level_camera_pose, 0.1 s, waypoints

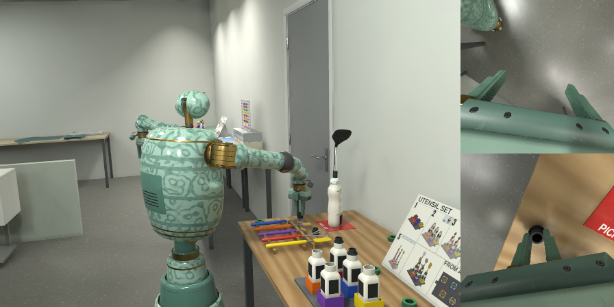R 330 669 2079, 0 100 1, 77 0 -64, 23. L -530 406 2458, 0 100 0, -65 0 76, 110. Base. Camera 1502, -1 16 99, 100 5 0
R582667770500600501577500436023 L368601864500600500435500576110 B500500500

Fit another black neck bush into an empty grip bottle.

R583667770501600500576499435000 L368602864
